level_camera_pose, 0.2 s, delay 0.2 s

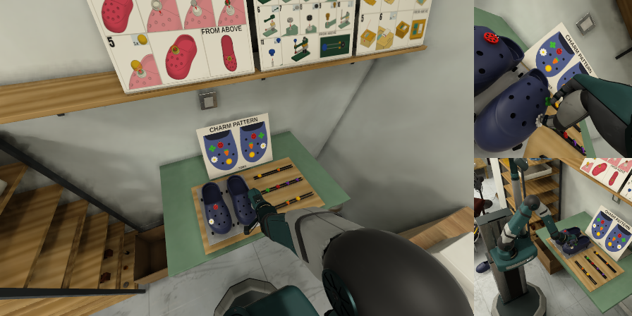R 76 683 317, 5 95 29, -29 -27 92, 17, tips 15 25 124, 15 71 126, 6 43 74. Base. Head 70 50. Camera 1618, 0 77 64, 100 0 0
R519671329505595529471473592017t500500500i500500500m500500500 B500500500 E500500

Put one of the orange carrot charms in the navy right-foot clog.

R533668332516595525471480593016i501497500
